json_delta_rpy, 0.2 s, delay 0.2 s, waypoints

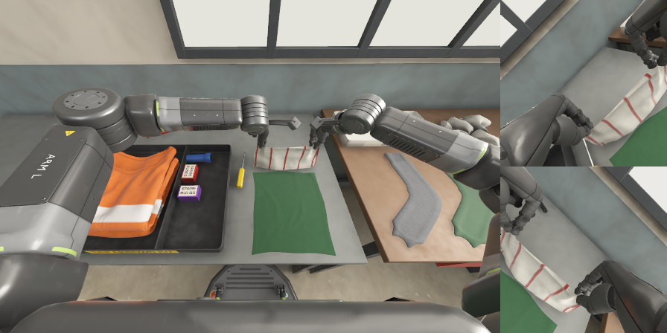R 527 -236 119, -3 0 -100, 99 17 -3, 0, tips 13 38 125, 24 49 125, 6 51 126, -10 43 56, -22 42 51. L 528 -41 119, -2 0 -100, -98 17 2, 0, tips 14 -42 125, 24 -47 125, 6 -50 125, -10 -43 56, -22 -41 51. Base. Head 0 50. Camera 94 -2 561, 60 0 -80, 0 -100 0

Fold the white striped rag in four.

{"right": {"position": {"x": 19.8, "y": -0.3, "z": -12.6}, "rotation": {"roll": -0.5, "pitch": 2.1, "yaw": 0.0}, "thumb": {"thumb_x": 6.6, "thumb_y": 38.1, "thumb_z": -19.5}, "index": {"index_x": -5.8, "index_y": -17.6, "index_z": -9.2}, "middle": {"middle_x": -2.2, "middle_y": -18.7, "middle_z": -11.1}, "ring": {"ring_x": -0.1, "ring_y": 0.2, "ring_z": -0.2}, "little": {"little_x": 0.4, "little_y": 0.0, "little_z": 0.0}}, "left": {"position": {"x": 19.8, "y": 0.2, "z": -12.3}, "rotation": {"roll": 0.0, "pitch": 1.8, "yaw": 0.0}, "thumb": {"thumb_x": 5.2, "thumb_y": -36.1, "thumb_z": -19.3}, "index": {"index_x": -6.7, "index_y": 15.3, "index_z": -7.8}, "middle": {"middle_x": -1.6, "middle_y": 16.0, "middle_z": -9.7}, "ring": {"ring_x": -0.2, "ring_y": -0.3, "ring_z": -0.2}, "little": {"little_x": 0.4, "little_y": 0.0, "little_z": 0.0}}, "base": {"forward": 0.1, "left": -0.3, "turn_left": 0.0}}
